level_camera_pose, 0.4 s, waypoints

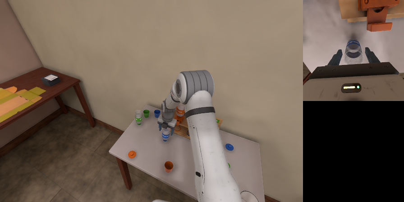R 98 755 573, 0 100 -1, 89 -1 -45, 73. Base. Camera 856, 0 65 76, 100 0 0
R524689393500600499589499455073 B500500500

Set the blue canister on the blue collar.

R524689393501600499590499455048 B499500500
